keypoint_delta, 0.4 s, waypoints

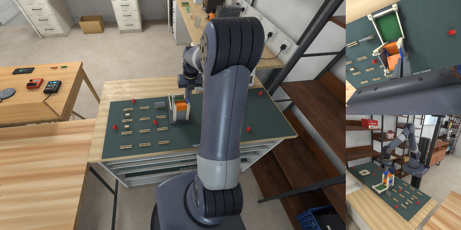R 79 563 549, -1 100 0, 99 1 11, 3. Base. Camera 747, 0 80 60, 100 0 0

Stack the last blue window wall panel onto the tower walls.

R500531500504501500495501499 B500500500
